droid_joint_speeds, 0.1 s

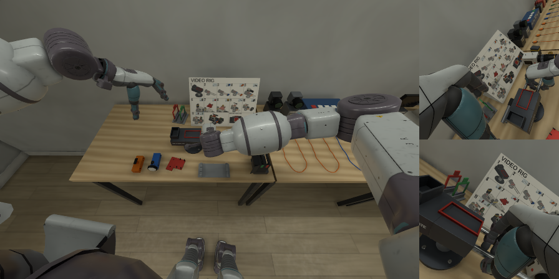R joints 83 24 -112 119 16 -82 104, 540 81 95, 18 1 -98, 97 13 18, 13, tips 21 38 153, 34 71 154, 9 72 154. L joints 96 85 -88 133 77 -55 23, 498 303 347, 2 0 -100, -87 50 -2, 119, tips 21 14 152, 30 -130 154, 6 -130 154. Torso joints 567. Base. Head 8 54. Camera 101 11 718, 58 8 -81, 14 -99 0

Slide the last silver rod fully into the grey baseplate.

[0.00, 0.00, 0.00, -0.01, 0.00, 0.00, 0.00, 0.79, 0.001, -0.041, 0.004, 0.000, 0.059, -0.001, 0.000, 0.059, -0.002, 0.00, 0.01, 0.00, 0.00, 0.01, 0.01, -0.01, 0.00, 0.000, 0.000, 0.000, 0.000, 0.000, 0.000, 0.000, 0.000, 0.000, 0.000, 0.000, 0.000, 0.00, 0.00, 0.00]
